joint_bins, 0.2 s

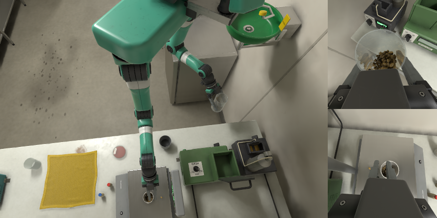R joints 50 0 90 0 -51 0, 271 -522 198, 40 -48 -78, -77 -64 0, 18. L joints -12 -22 115 0 -50 0, 313 133 235, 67 -14 -73, -21 -98 0, 71. Torso joints 610. Base. Camera 328 -498 1273, -25 36 -90, 83 56 0

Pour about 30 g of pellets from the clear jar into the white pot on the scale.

116 143 98 130 128 123 57 128 128 128 128 128 128 212 128 128 128 128
